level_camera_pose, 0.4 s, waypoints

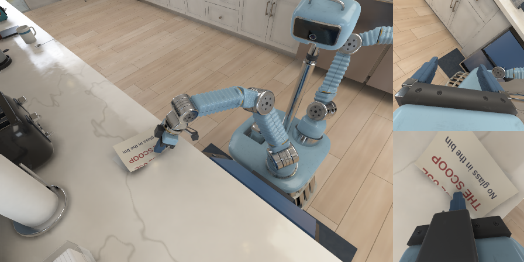R -195 662 475, -54 84 -8, -14 0 99, 0. L 911 627 690, -27 59 -76, -95 -30 10, 94. Camera 1591, -6 76 64, 100 8 0
R451666369446584492486500599000 L728657423473559424405470510094

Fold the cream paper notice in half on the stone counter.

R452656370446584493486500599000 L727657422473559424405470510094
